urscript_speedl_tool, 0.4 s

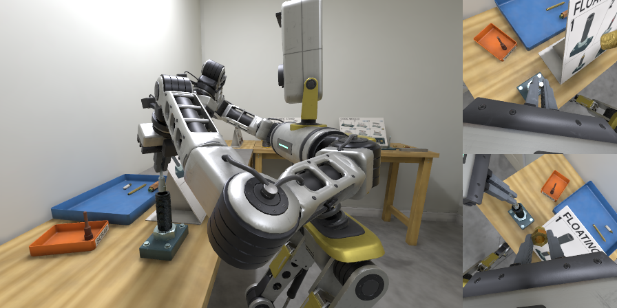R -143 70 659, -42 87 -27, -79 -21 57, 28. L -178 141 530, -33 82 46, 82 0 58, 7. Base. Camera 364, 0 20 98, 100 0 0

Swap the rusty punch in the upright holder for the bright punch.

speedl(in_tool([0.000, 0.000, 0.000, 0.00, 0.00, 0.00]), a=5) # right
rq_move(213) # right
speedl(in_tool([-0.030, 0.000, 0.044, 0.00, 0.00, 0.00]), a=5) # left
rq_move(255) # left
set_base([0.000, 0.000, 0.000])
